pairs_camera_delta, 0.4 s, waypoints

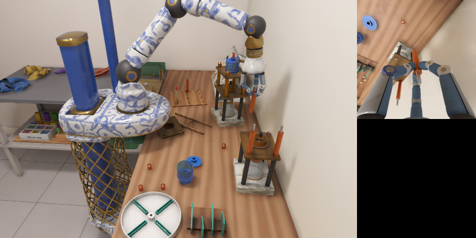R 302 -109 986, 14 84 52, 99 -14 -5, 11, tips 0 -11 146, 12 7 146, -14 8 146. Base. Camera 762, -1 -85 -53

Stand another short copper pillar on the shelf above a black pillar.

position x=+64 y=+58 z=-87 rotation rx=-0.1 ry=+1.3 rz=+0.4 grip=-11 thumb thumb_x=-1 thumb_y=+12 thumb_z=-6 index index_x=-18 index_y=-6 index_z=-10 middle middle_x=+20 middle_y=-9 middle_z=-12 | base forward=+0 left=+0 turn_left=+0.0
